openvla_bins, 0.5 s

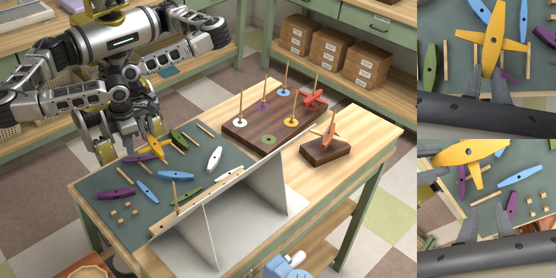R -242 22 1209, 0 75 66, 48 58 -66, 27. L -195 -13 1300, 21 92 33, -87 32 -37, 17. Base. Camera 964, 0 -74 -67

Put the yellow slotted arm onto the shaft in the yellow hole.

106 133 108 128 128 128 61 165 120 123 128 103 105 1 128 128 128
